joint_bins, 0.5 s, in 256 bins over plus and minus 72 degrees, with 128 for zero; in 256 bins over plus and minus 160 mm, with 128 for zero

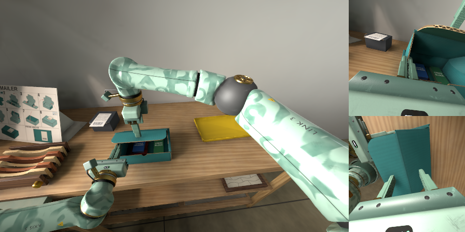R joints 105 -3 -87 68 130 -114 23, 514 66 195, 4 1 -100, 100 -7 3, 63. L joints 59 49 -97 126 -14 -93 129, 505 170 100, 99 -8 -9, -8 -100 -2, 2. Torso joints 290. Base. Head -10 39. Camera 169 -14 517, 77 -13 -63, -17 -99 0

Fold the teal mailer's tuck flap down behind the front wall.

121 129 128 132 120 131 129 144 128 128 128 128 128 128 128 1 129 128 128 128 128 128
